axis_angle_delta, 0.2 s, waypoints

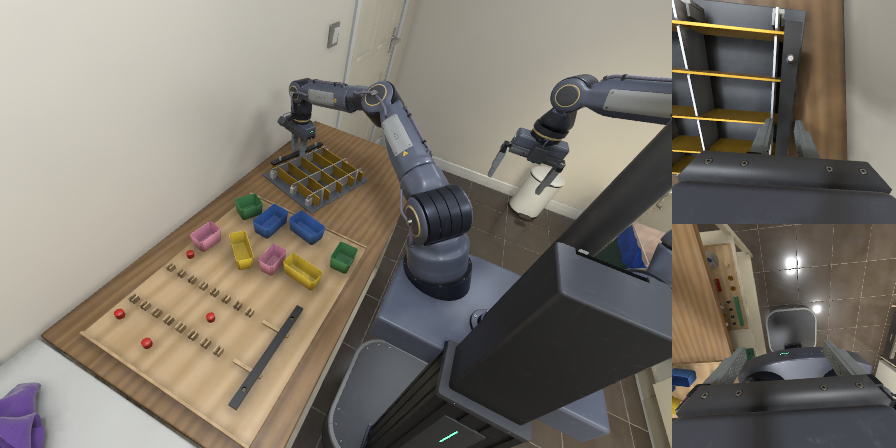R 305 52 283, 0 0 -100, 0 -100 0, 110. L 385 722 58, 0 0 -100, 30 95 0, 30. Base. Camera -503 248 695, 68 21 -70, 43 -89 15

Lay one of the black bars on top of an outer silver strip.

right position: 0.0 0.0 0.0; rotation: 0.67 -0.74 -0.03 0.1
left position: -0.1 0.0 0.9; rotation: 0.11 0.70 0.71 0.1; gripper: 3.0
base: 0.0 0.0 0.0
